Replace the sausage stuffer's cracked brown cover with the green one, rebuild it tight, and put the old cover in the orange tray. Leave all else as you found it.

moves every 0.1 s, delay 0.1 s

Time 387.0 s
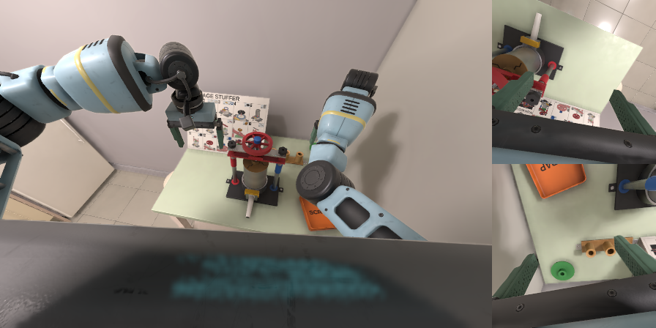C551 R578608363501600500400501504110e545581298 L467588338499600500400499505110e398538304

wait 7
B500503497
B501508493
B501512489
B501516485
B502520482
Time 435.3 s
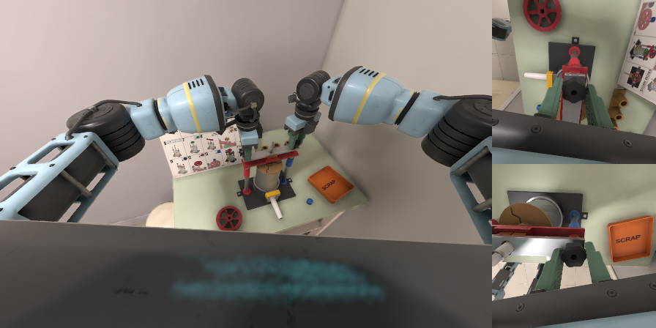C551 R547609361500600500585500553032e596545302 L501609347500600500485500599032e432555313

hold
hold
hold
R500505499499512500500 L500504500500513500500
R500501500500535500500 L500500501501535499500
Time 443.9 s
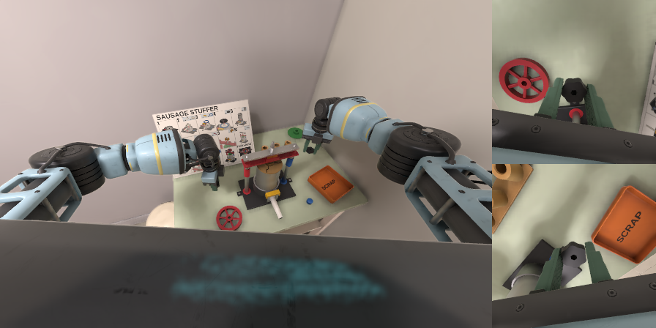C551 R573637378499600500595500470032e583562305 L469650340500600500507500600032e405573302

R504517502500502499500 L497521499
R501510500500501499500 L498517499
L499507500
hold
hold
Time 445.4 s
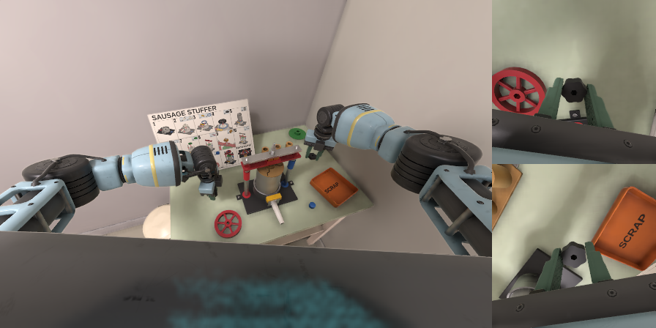C551 R575638371500600500594500467032e590561299 L467653332500600500507500600032e403575296

Re517504503 L500499500e494509505
R500499500e514504502 Le494508505
R500500500e512504502 L500500500e495508504
Re508504502 Le496507503
R500501500 L500501500
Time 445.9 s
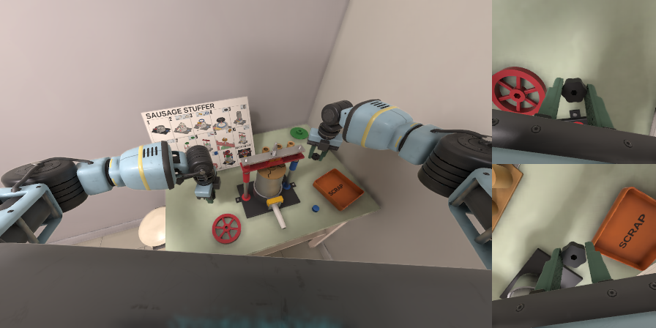C551 R575631364500600500594500467032e599557294 L467646325500600500507500600032e399574292

Re504502501 Le498503502
hold
hold
hold
hold
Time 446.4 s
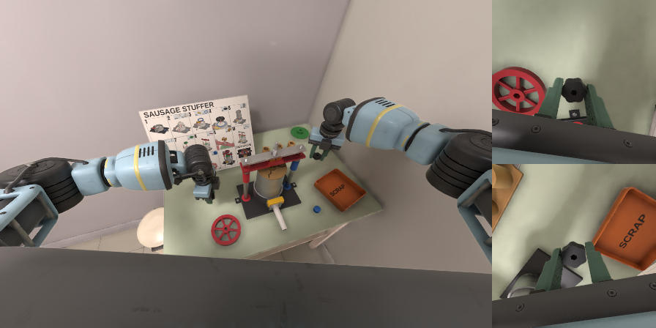C551 R575629364500600500594500467032e600556293 L467644324500600500507500600032e398573292

hold
hold
R499506499e501518498 L500505499e499517494
R499513499499500500500e502544495 L500511498e500541487
R501517498e501557494 L499515498499500500500e502555484
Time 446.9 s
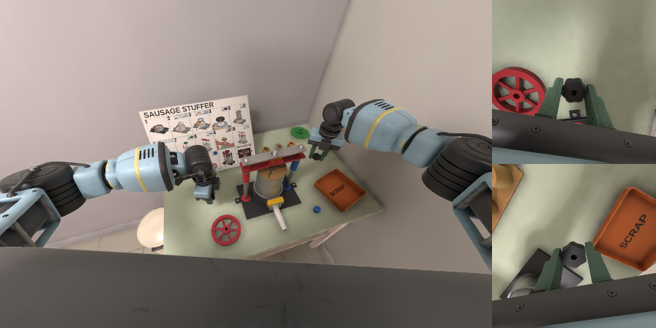C551 R574631362500600499594500467032e600563291 L467646322500600499507501600032e398580288

R502507501501500500500e499546494 L499508501500500500500e504548484
R502496503e496526496 L499499503e506530487
Re496510498 Le504512493
L500500500501500500500
hold
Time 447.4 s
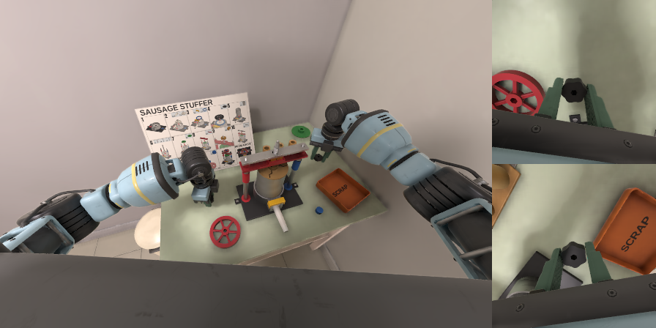C551 R575628360500600500594500467032e599573287 L467644321500600500507500600032e400590281

hold
R500506499500502500500 L499508499
R500513499 L498516499499500501500
R499525500500503500500 L499522499
R499535500500503500500 L500523500
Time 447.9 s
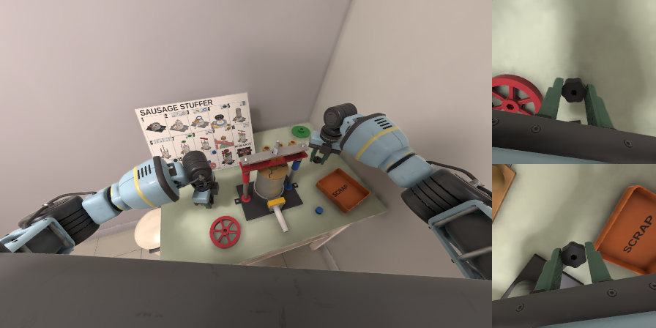C551 R574634360500600500593500464032e597575287 L466649320499600499507501600032e401592280

R500541499 L500519500
R500538500501501500500 L500512500
R499531500 L500506500
R500524500
R500515501
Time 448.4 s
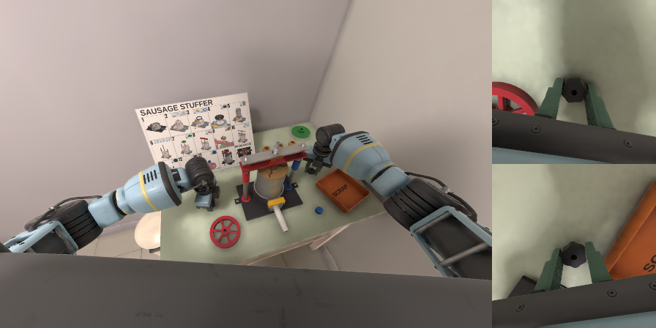C551 R574651360500600500593500462032e592581287 L466654321500600500507500600032e401594279

R500510501
hold
hold
R500502500499501500514
hold
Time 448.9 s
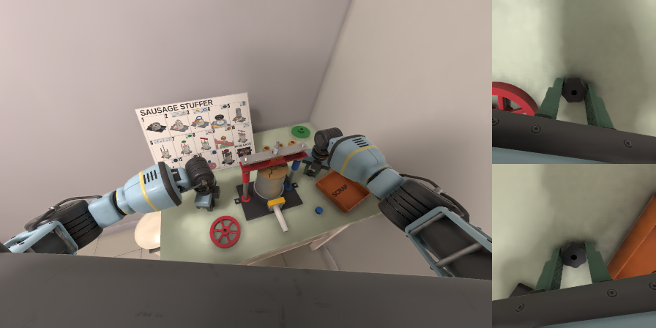C551 R574654360500600500592500462040e590582287 L466654321500600500507500600032e401594279

R500501501500500500500
hold
R501500501
R500495501 L500504500
R500489501 L500502500500500500515
R500481501
